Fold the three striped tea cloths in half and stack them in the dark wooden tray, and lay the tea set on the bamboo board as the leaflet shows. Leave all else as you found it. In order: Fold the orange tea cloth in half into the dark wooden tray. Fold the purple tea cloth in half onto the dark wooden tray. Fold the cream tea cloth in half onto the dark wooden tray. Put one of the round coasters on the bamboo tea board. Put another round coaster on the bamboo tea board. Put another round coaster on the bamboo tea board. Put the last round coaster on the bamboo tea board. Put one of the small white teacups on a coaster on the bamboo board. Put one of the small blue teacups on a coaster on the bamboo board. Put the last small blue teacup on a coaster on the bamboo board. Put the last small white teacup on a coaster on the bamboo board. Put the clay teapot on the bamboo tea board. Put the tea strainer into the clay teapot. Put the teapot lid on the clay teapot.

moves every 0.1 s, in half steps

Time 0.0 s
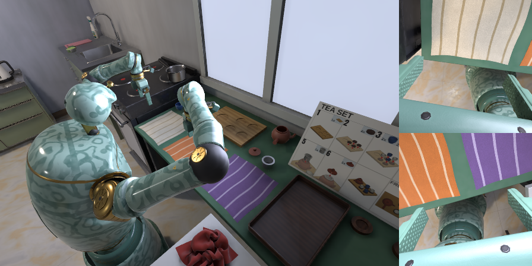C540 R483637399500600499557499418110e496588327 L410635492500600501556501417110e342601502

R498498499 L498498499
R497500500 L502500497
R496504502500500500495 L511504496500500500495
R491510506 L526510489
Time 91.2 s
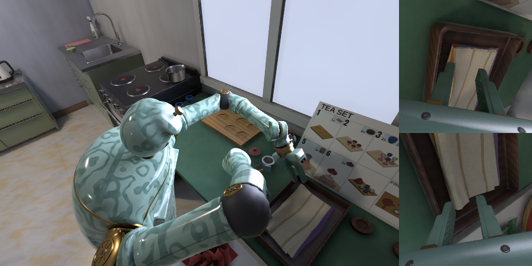C540 R536669336538580454551440438030e511589298 L578670370538580454551440438030e515622453

R488472512 L488470512
hold
R500498500
hold
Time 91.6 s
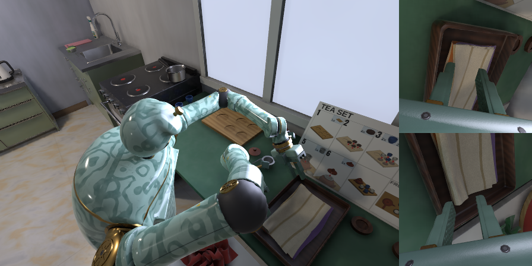C540 R535667337538580454551440438030e510586299 L577668371538580454551440438030e514620455

hold
hold
L500498500
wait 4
L500498498
hold
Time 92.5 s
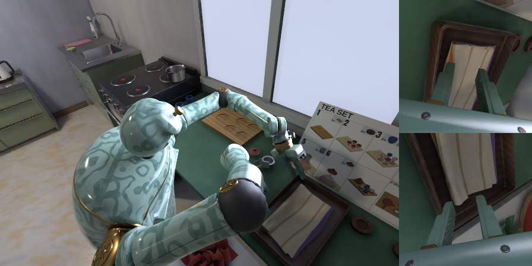C540 R535667337538580454551440438030e510586299 L578667371538580454551440438030e514620454

hold
hold
R502496500502502500500 L496496502502500500500
R508492498504506500505 L492492508504500500505
R514486498508508502500 L488486518508498502500
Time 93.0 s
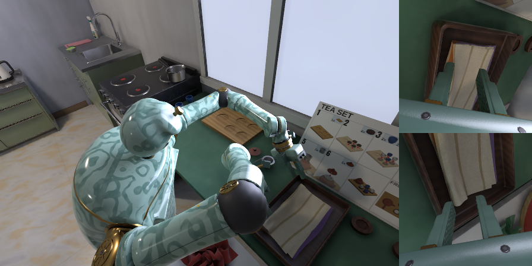C540 R536666337537581454550441437035e510586298 L577667372538581455551441438035e514620455

R522480497512512502507e505506474 L483478526510498504507
R530474497518516502500 L477472537514500504500
R538472495522518503506 L475470545518500504506
R542476495524520503500 L473474549520498505500
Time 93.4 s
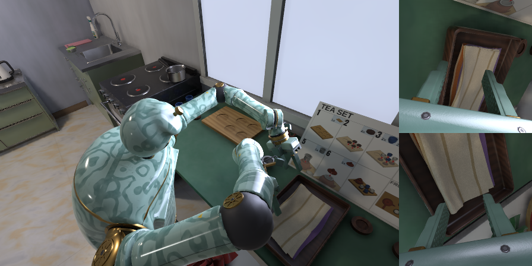C540 R542661336531587461544450425047e511587291 L573661379537585463553448433048e511614458

R542480495524522503504 L471478549520498505504
R544488495520524499500 L473488549520500505500
R544496493518524496503 L473494549520502505503e482476514
R546500493516526494500 L475500551518502504500
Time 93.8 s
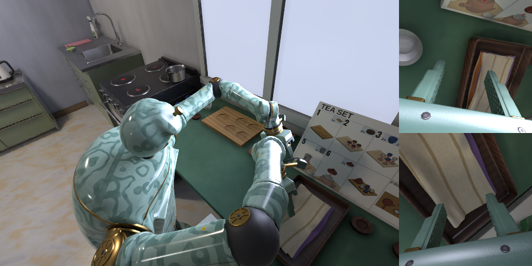C540 R552659335524592470530463412054e512590286 L567659390534591476555460426055e507609461

R546498491516528490503 L475498551518502502503
R546500493514528490500 L475500551518504502500
R548498491514526490500 L477500549520504501503
R546500491514526490500 L479500551520504501500
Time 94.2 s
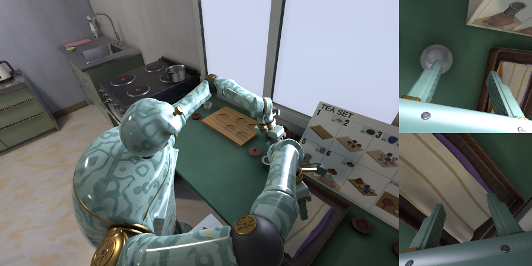C540 R562659334524594475509472404057e514594285 L562659400533594487553471421061e503607466

R546498491514528490505 L479498549518504502503
R546500491514528490500 L479498551518504502500
R546500489514528490503 L479500551518502502503
R546500489514528490500 L481500551518502504500
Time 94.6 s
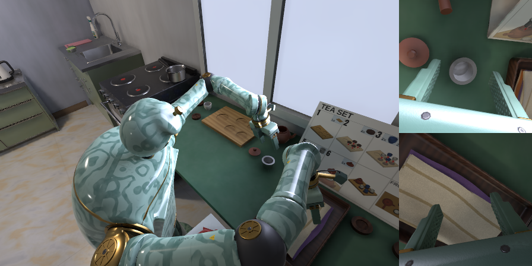C540 R572659332526594479487482402065e515598285 L558659411532595499551482416067e498607470

R548500489514528488500 L481498551520504503503
R546500489514526488500 L483498550520504501500
R544502489514524490504 L485498546518502502500
R538500491512522492500 L487498540514502502500
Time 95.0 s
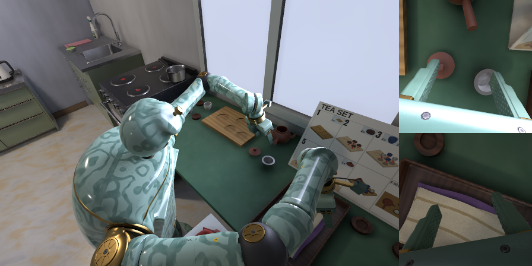C540 R582659330529594484467494406069e517602285 L555659421530595511549494413070e494606473

R530500493508518494500 L489500532512502502500
R520500495506512494500 L493500522508502500500
R512500496504508496500 L494498512506502500503
L496498506
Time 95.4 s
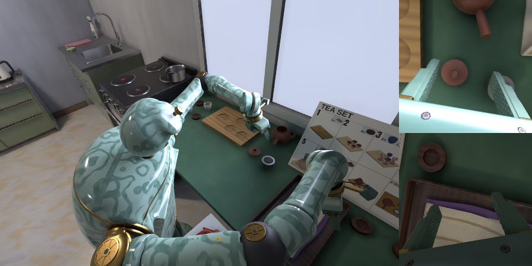C540 R587660329531594485457500410069e517604287 L553659427530594516548500412073e492607474

R500498500
hold
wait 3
L500498500
R498498498
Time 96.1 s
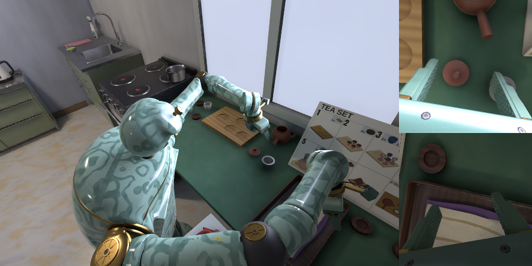C540 R588660329531594485457500410069e517604287 L553659427530594517548500412073e492607474

R498498496 B500500501
R498498494 B500500502
R498500494 B500500503
R498500492500502500500 B500500503
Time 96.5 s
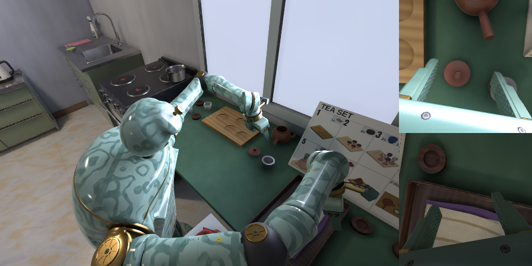C540 R588660329531594485457500410069e518604286 L553659428530594517548500413073e492607475

R498498490 B500500503
R496498488500502500500 B501500504
R496498488500502500500 B501501505
R498500486500502500500 B500501506
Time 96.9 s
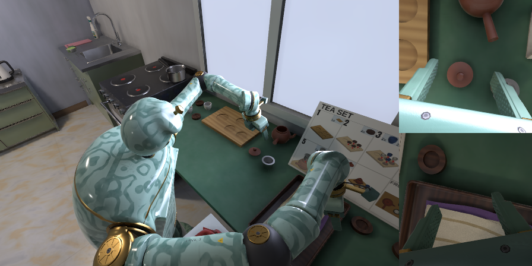C540 R588660328531594485457500410069e518604286 L552659430530594517550500413073e491607476

R496498484500502500500 B500500506
R494496482500502500500 B500500506
R496498480500504500500 B500501507
R496500482500504500500 B500501508
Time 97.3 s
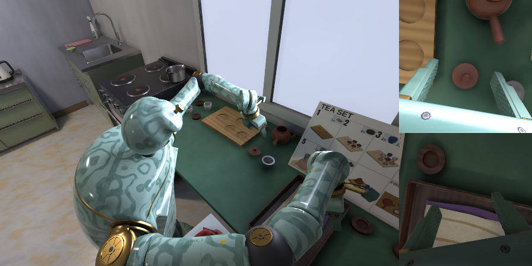C540 R588660328531594485457500410069e519603285 L551659433529594518551500414073e488607477

R494498482 B500500508
R494498478500504500500e498506478 B501500508
R495498476e498502480 B501501508
R495500478500504500500e497500478 B500501508
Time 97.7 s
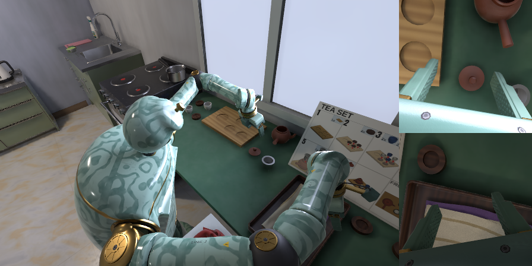C540 R588660328531594485457500410069e521604283 L549659436529594518553500415073e485607479

R495498478 B500501509
R493498476500504500500 B500500509
R495500476500504500500 B500500509
R495498476500504500500 B501501509
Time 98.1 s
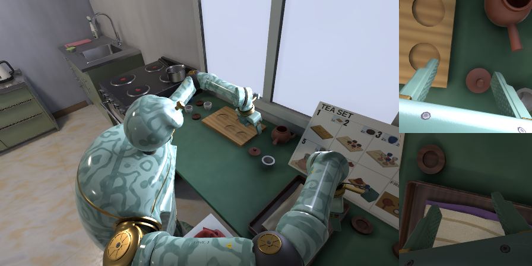C540 R588660328531594485457500410069e522603282 L547659440528594519556500417073e482607481

R493498478500504500500 B501501509
R493500478 B500501509
R494500475500504500500 B500501509
R494496475500504500500 B500500509
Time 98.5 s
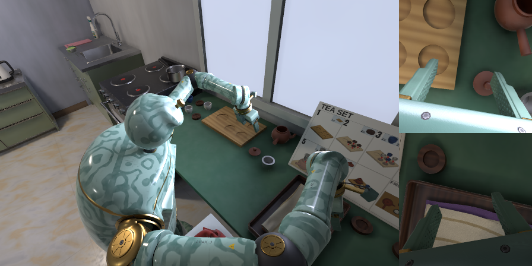C540 R587659328532594485457500410069e523603281 L544659444528594520558500418073e479607484

R496498478500504500500 B500500509
R494500477500504500500 B501501509
R494498477 B501501509
R494498479500504502500 B500501508
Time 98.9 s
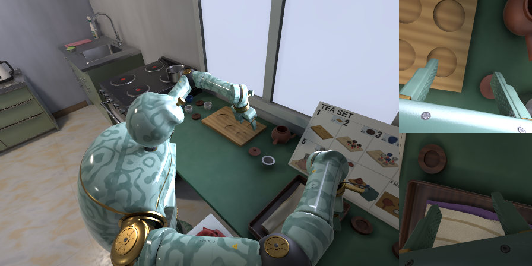C540 R588660328532594485457500410069e524602280 L542659448527594521560500420073e476607486

R494498479 B500500507
R494498479500504500500 B500500507
R496500481 B500501507
R496500483500502500500 B501501507
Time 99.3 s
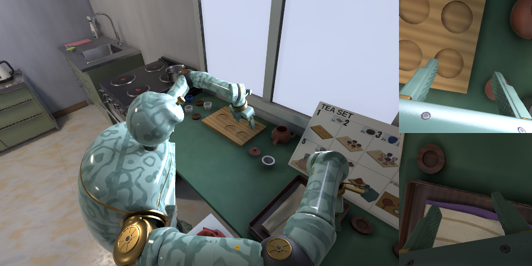C540 R587660328531594485457500410069e525602279 L540659450527594521561500421073e473607487

R496498485500502500500 B501500507
R496498485500502500500 B500500506
R496498485500502500500 B500500505
R496498487 B500500504
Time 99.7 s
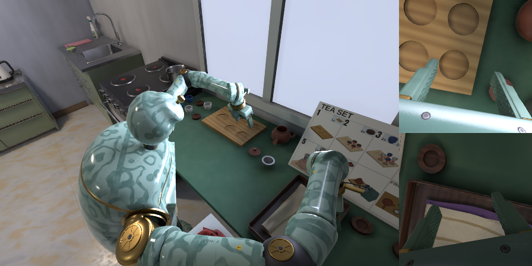C540 R587659328531594485457500410069e526602279 L539659453527594522563500422073e471607488

R498500490500502500500 B500501504
R497500491 B500501503
R497498495 B500500503
R497498493500502500500
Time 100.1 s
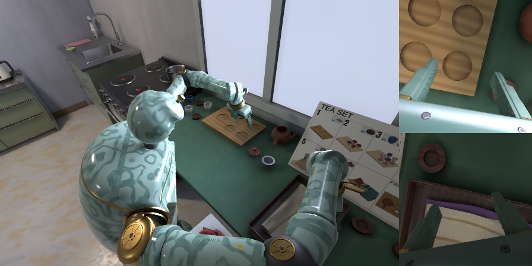C540 R587660328531594485457500410069e526602279 L538659454526594522564500423073e469607489

hold
B500500501
R498498498
R499498494 B500500502
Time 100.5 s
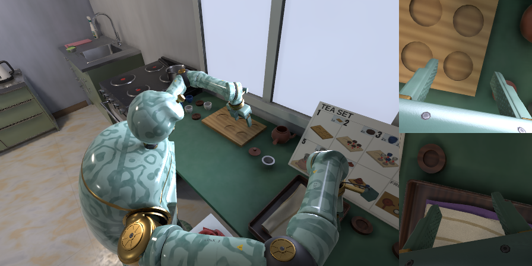C540 R587659328531594485457500410069e526602279 L538659454526594522564500423073e469607489

R498500489 B500500503
R496500487500502500500 B500501505
R495498483500504500500 B501501506
R494498479500504500500 B501501508
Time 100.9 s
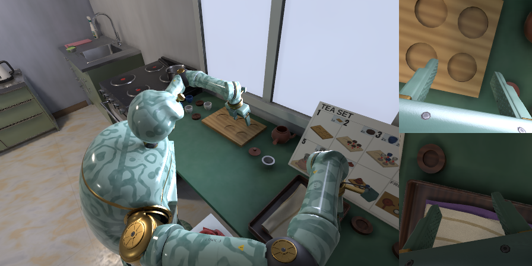C540 R587659328531594485456500410069e527602278 L536659457526594522565500424073e467607490

R495498473500504500500 B500500510
R494498468500504500500 B500500512
R491498464500506500500 B501501514
R492500462500506500500 B501502515
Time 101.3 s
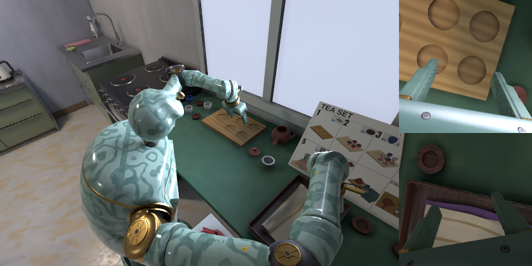C540 R588660328531594485456500410069e528601277 L532659461525594523568500426073e463607492

R490500459500506500500 B500501516
R488498452500508500500 B500501518
R488498448500508500500 B501501519
R489498448498508500500 B501502520
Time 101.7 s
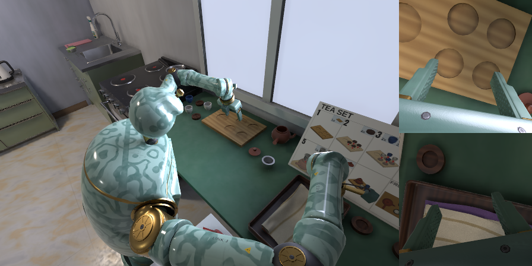C540 R587660327532594485457501410069e529601276 L527659468524594525572500430073e456607495

R488500445498508501500 B501502521
R485498444499510502500 B501501522
R486498442500510500500 B501501523
R487500437500510500500 B501502523
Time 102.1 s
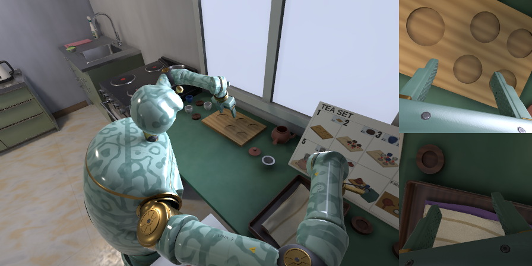C540 R587660327531594485456500410069e530602275 L519659476522594526576500435073e447607498

R486498436500510500500 B501502524
R486498438500510500500 B501502525
R486500435500510500500 B501502525
R486500434499510502500 B501502525
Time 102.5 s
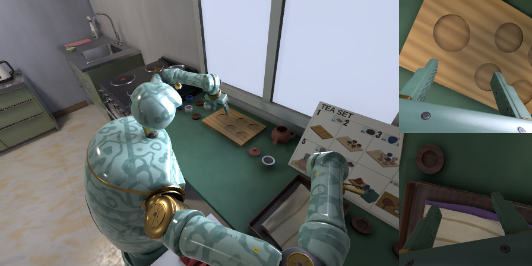C540 R587660327531594485456501410069e531603274 L510659485520594528581500441073e437607501

R484498435500510500500 B501502525
R485498436500510500500 B501502525
R485498438500512500500 B501501524
R486500437497512501500 B501501524
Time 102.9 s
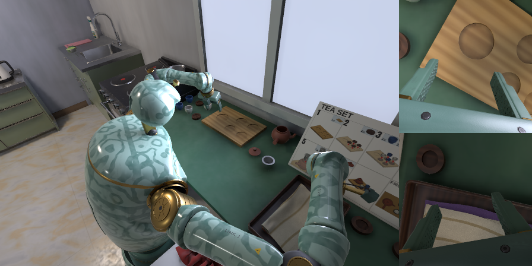C540 R587659327531594485456501410069e531605273 L501659492518594529585500447073e426607503

R486500436497510501500 B501502524
R486498438500508500500 B501502524
R485498441500510500500 B500502523
R489500443500510500500 B500502522
